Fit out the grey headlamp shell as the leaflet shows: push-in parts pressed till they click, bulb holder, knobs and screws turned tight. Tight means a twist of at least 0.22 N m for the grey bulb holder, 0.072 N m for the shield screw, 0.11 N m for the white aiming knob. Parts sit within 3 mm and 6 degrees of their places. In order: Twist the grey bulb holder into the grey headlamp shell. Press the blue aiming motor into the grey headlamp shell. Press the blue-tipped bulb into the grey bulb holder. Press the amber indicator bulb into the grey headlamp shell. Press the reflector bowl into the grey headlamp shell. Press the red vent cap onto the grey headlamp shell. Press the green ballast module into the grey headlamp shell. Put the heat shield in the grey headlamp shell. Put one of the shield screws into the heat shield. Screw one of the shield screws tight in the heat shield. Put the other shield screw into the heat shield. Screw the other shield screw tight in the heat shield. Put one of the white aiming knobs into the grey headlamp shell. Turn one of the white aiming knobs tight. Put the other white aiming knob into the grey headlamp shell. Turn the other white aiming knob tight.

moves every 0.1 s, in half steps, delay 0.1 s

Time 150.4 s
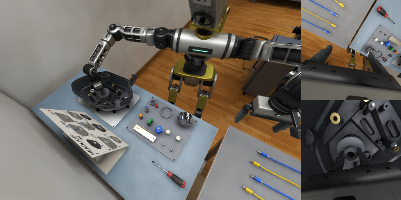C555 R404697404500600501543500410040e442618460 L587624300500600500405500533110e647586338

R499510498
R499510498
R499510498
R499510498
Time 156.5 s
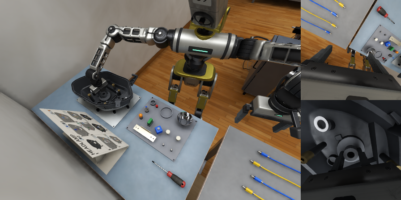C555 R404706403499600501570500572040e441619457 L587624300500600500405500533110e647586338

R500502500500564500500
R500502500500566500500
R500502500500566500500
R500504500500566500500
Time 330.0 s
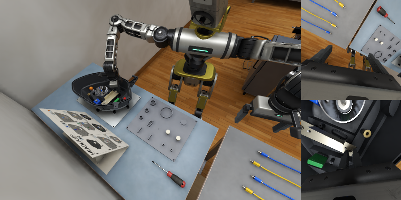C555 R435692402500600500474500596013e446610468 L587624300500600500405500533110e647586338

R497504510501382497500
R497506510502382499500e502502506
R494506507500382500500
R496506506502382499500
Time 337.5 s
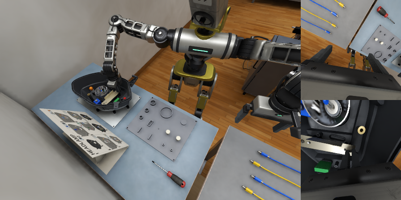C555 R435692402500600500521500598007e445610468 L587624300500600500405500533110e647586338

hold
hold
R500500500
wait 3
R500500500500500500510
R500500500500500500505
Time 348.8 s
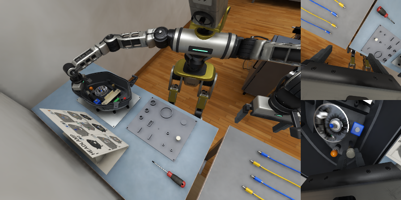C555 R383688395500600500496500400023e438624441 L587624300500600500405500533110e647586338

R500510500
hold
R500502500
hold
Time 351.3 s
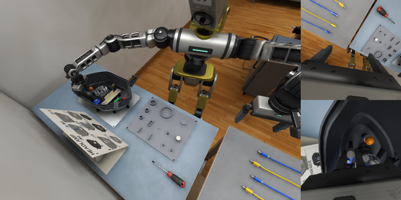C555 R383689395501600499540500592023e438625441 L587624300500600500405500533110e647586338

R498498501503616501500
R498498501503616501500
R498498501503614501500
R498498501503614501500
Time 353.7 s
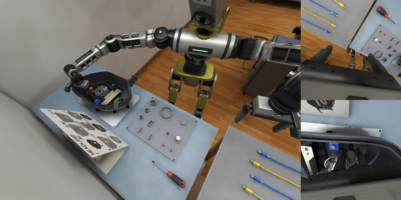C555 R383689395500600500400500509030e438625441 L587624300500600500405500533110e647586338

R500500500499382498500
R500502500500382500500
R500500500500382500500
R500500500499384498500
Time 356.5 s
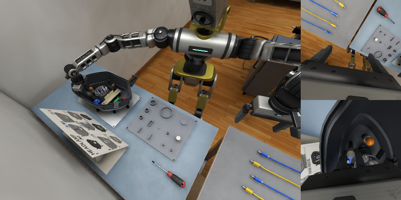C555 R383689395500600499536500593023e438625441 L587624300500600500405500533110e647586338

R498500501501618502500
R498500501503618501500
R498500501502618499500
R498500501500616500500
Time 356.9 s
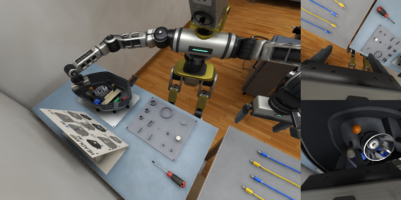C555 R383689395500600500595500530023e438625441 L587624300500600500405500533110e647586338

R500500500501616502500
R500500500502610499500
R500500500502568499500
R500500500500524500500
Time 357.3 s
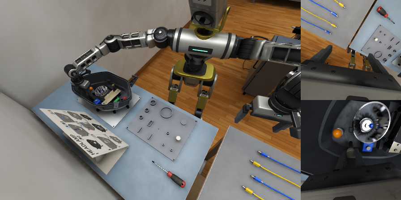C555 R383689395500600500587500451023e438625441 L587624300500600500405500533110e647586338

hold
hold
R500500500500450500510
R500500500500400500507
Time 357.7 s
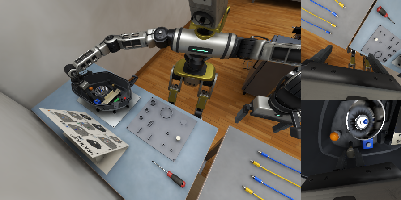C555 R383689395500600500588500452023e438625441 L587624300500600500405500533110e647586338

R500500500500384500500
R500500500500384500500
R500500500500382500500
R500500500500382500500
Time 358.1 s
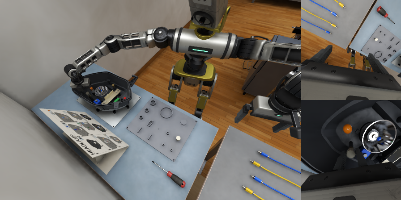C555 R383689395500600500593500536030e438625441 L587624300500600500405500533110e647586338

R500500500500382500500
R500500500500384500500
R500500500499384498500
R500500500499382498500
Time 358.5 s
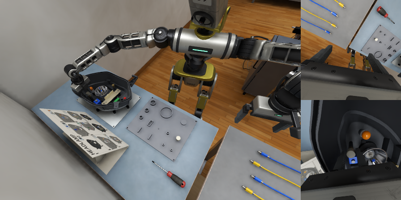C555 R383689395500600500530500595030e438626441 L587624300500600500405500533110e647586338

R500500500500382500500e497492499
R500500500500382500500
R500500500500384500500
R500502500500384500500
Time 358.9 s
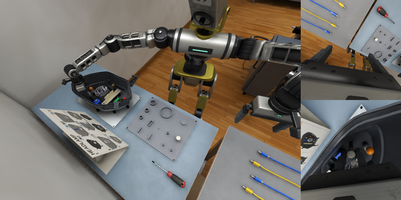C555 R383689395500600500444500583030e438625440 L587624300500600500405500533110e647586338

R498500501499382498500
R498498501499382498500
R500500500500384500500
R502500499498384501500
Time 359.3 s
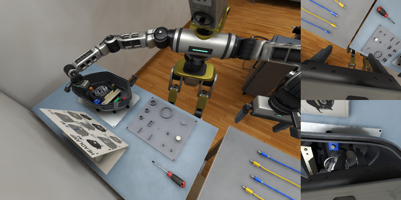C555 R383689395500600500400500509030e438625440 L587624300500600500405500533110e647586338

R500500500499382498500
R500500500500382500500
R500500500500382500500
R501500502500384500500
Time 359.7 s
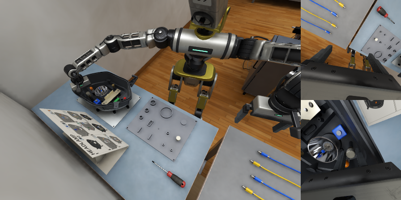C555 R383689395500600500431500428030e438625441 L587624300500600500405500533110e647586338

R500500500499384498500
R500500500499382498500
R500500500500382500500
R500500500500400500470
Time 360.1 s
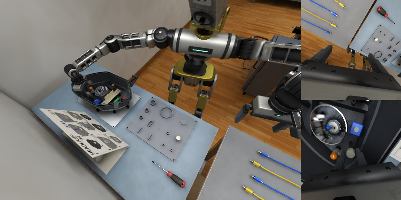C555 R383689395500600500512500401030e438625441 L587624300500600500405500533110e647586338

R500500500500482500500
R500500500500570500500
R500502500500610500500
R500502500500618500500
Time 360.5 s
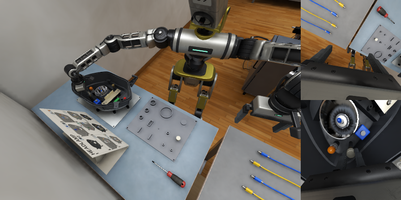C555 R383689395500600500506500400023e438625441 L587624300500600500405500533110e647586338

R500502500500618500500
R500502500500616500500e497494497
R500502500500616500500
R500502500500618500500
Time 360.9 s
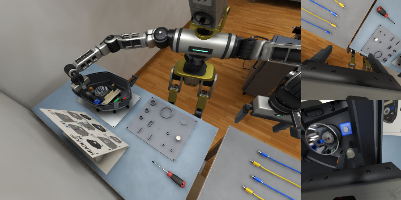C555 R383689395500600500426500432023e438625441 L587624300500600500405500533110e647586338

R500502500502618499500
R499502498502618499500
R499502498500618500500
R500502500500616500500
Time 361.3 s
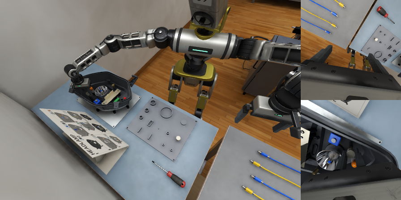C555 R383689395500600500401500516023e438625441 L587624300499600500405499533110e647586338

R500502500502616499500
R499502498502618499500
R499502498501618502500
R499502498501616502500
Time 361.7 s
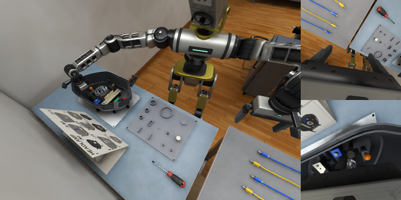C555 R383689395500600500450500587023e438625441 L587624300500600500405500533110e647586338

R500502500502616499500
R498502501502618499500
R498502501503618501500
R498502501503618501500
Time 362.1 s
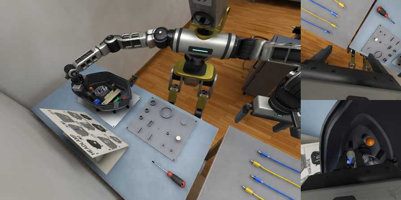C555 R383690395500600499536500593023e438625441 L588624300499600500405500533110e647586338

R500502500502618499500
R500502500502618499500
R500502500502616499500
R500502500502616499500e499494496
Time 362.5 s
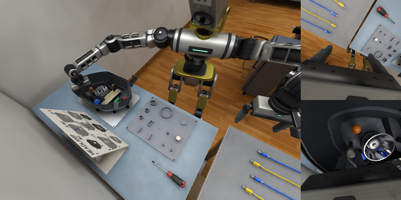C555 R383690395500600499595500530023e438626441 L587624300500600500405500533110e647586338

R500502500502618499500
R500502500502602499510
R500502500502520499507
R500502500502432499500
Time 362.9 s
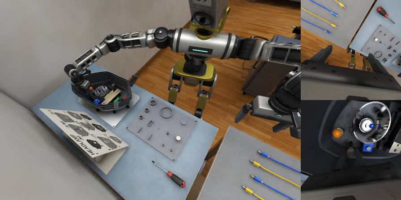C555 R383690395500600500591500458033e438625441 L587624300500600500405500533110e647586338

R500500500500392500500
R500498500499384498500
R500498500499384498500
R500500500500384500500
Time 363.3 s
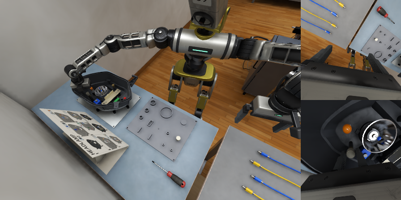C555 R383690395500600500594500535030e438625440 L587624300500600500405500533110e647586338

R500500500500384500500
R500500500500386500500
R500502500500386500500
R498500501500384500500
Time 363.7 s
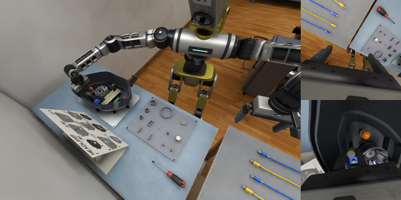C555 R383690395500600500533500594030e438625440 L587624300500600500405500533110e647586338

R498500501500384500500
R500500500499386498500
R502500499499386498500
R502500499500384500500
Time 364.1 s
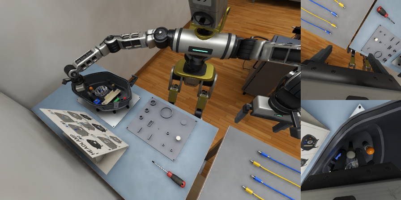C555 R383690395500600500449500586030e438626440 L587624300500600500405500533110e647586338

R500500500498384501500
R498500501499384498500
R498500501499386498500
R500500500500386500500
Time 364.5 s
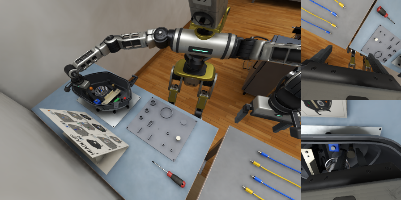C555 R383690395500600500401500515030e438626440 L587624300500600500405500533110e647586338

R500500500500384500500
R500500500500392500500e497492499
R500500500500434500500
R500500500500478500500
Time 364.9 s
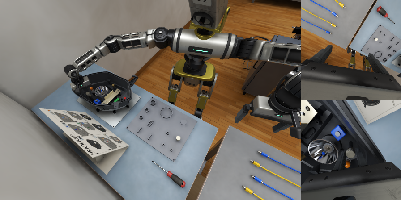C555 R383690395500600500421500439030e438625441 L587624300500600500405500533110e647586338

hold
hold
R500500500500548500488
R500500500500598500500
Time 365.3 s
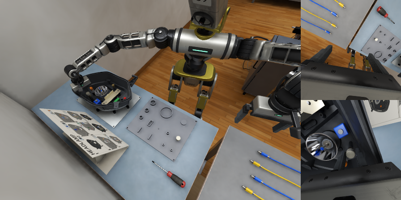C555 R383690395500600500420500440030e438625440 L587624300500600500405500533110e647586338

R500500500500614500500
R500500500500614500500
R500500500501616502500
R500500500501616502493
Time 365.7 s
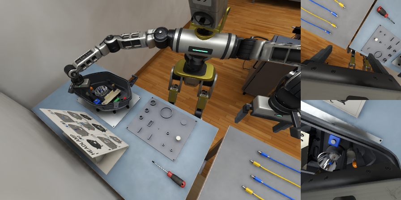C555 R383690395500600500402500521024e438625440 L587624300500600500405500533110e647586338

R500500500501616502504
R500500500501616502500
R500500500501614502500
R500500500501614502500
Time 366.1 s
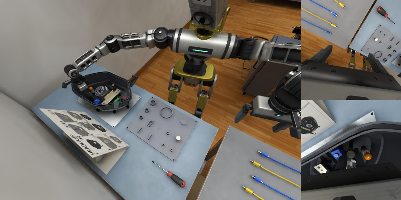C555 R383690395500600500454500589024e438625441 L587624300500600500405500533110e647586338

R500500500501616502500
R500498500503616501500
R500498500502616499500
R500498500500616500500
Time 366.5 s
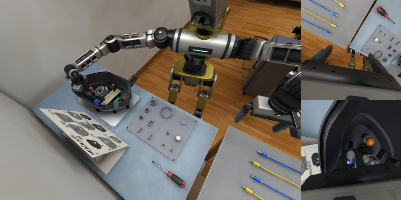C555 R383690395500600500538500592024e438625441 L587624300500600500405500533110e647586338

R500498500501616502500
R500500500502616499500
R500500500500618500500
R499500498500618500500
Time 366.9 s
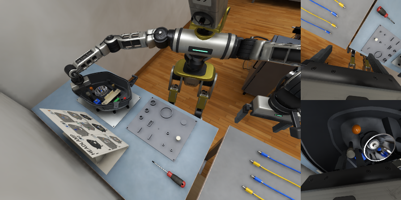C555 R383690395500600500595500530025e438626441 L587624300500600500405500533110e647586338

R498500501500618500500
R499500498500610500500e499496496
R499500498500570500500
hold
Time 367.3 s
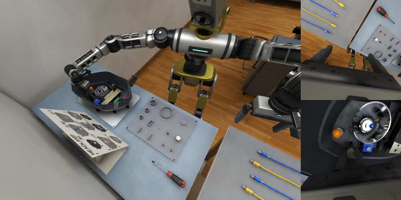C555 R383690395500600500588500452024e438625440 L587624300500600500405500533110e647586338

hold
R501500502500502500500
hold
R500500500500502500510
R500500500500502500506
